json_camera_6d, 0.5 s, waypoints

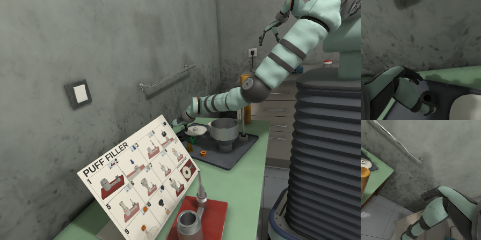R 486 -420 1086, 14 92 38, -73 -16 67, 81, tips 13 -10 103, 18 89 104, 3 90 105. L -7 56 1011, 8 64 77, 99 -15 3, 59, tips 13 -3 105, 18 -76 105, 3 -75 105. Base. Camera 489, -13 -92 -38
{"right": {"position": [0.486, -0.420, 1.086], "rotation": [-0.672, 0.364, -0.645, -0.728, -0.164, 0.665], "gripper": 0.081, "thumb": [0.013, -0.010, 0.103], "index": [0.018, 0.089, 0.104], "middle": [0.003, 0.090, 0.105]}, "left": {"position": [-0.007, 0.056, 1.011], "rotation": [-0.135, -0.756, 0.641, 0.988, -0.153, 0.027], "gripper": 0.059, "thumb": [0.013, -0.003, 0.105], "index": [0.018, -0.076, 0.105], "middle": [0.003, -0.075, 0.105]}, "base": [0.000, 0.000, 0.000]}

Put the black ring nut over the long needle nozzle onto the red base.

{"right": {"position": [0.486, -0.420, 1.087], "rotation": [-0.671, 0.366, -0.645, -0.728, -0.164, 0.665], "gripper": 0.081, "thumb": [0.013, -0.010, 0.103], "index": [0.018, 0.089, 0.104], "middle": [0.003, 0.090, 0.105]}, "left": {"position": [-0.002, 0.088, 1.024], "rotation": [-0.134, -0.755, 0.642, 0.988, -0.153, 0.027], "gripper": 0.041, "thumb": [0.013, -0.011, 0.105], "index": [0.018, -0.067, 0.105], "middle": [0.003, -0.065, 0.105]}, "base": [0.000, 0.000, 0.000]}
